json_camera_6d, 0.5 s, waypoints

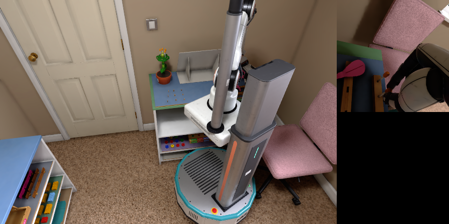R 622 -201 1579, 2 74 67, 92 25 -30, 0, tips 21 51 177, 23 80 179, 9 62 99, -14 57 89, -30 56 80. Base. Camera 1766, -4 -74 -67
{"arm": {"position": [0.622, -0.201, 1.579], "rotation": [0.392, -0.627, 0.673, 0.920, 0.250, -0.303], "gripper": 0.000, "thumb": [0.021, 0.051, 0.177], "index": [0.023, 0.080, 0.179], "middle": [0.009, 0.062, 0.099], "ring": [-0.014, 0.057, 0.089], "little": [-0.030, 0.056, 0.080]}, "base": [0.000, 0.000, 0.000]}

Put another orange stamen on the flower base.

{"arm": {"position": [0.621, -0.221, 1.562], "rotation": [0.392, -0.627, 0.673, 0.920, 0.250, -0.303], "gripper": 0.000, "thumb": [0.022, 0.060, 0.175], "index": [0.025, 0.070, 0.177], "middle": [0.009, 0.062, 0.092], "ring": [-0.014, 0.058, 0.083], "little": [-0.030, 0.058, 0.075]}, "base": [0.000, 0.000, 0.000]}
